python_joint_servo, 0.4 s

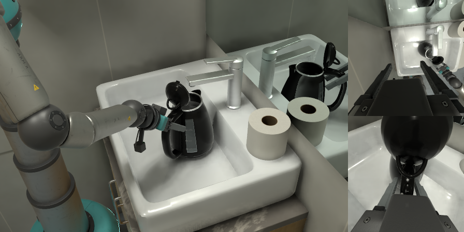R joints 13 37 -54 84 21 -20 16, 417 -107 166, 60 39 -70, 57 -82 2, 45. L joints 77 12 -42 54 50 -115 27, 540 128 522, 0 0 -100, 0 -100 0, 80. Torso joints 460. Camera 170 -913 904, 23 74 -64, 94 -34 -6
right.servo_j([0.228, 0.644, -0.951, 1.466, 0.367, -0.350, 0.287])
right.gripper.move(0.045)
left.servo_j([1.342, 0.211, -0.737, 0.939, 0.867, -2.010, 0.465])
left.gripper.move(0.080)
torso.move(0.460)

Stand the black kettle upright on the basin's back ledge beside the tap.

right.servo_j([0.233, 0.610, -0.952, 1.397, 0.357, -0.283, 0.275])
right.gripper.move(0.000)
left.servo_j([1.345, 0.209, -0.738, 0.927, 0.866, -2.005, 0.459])
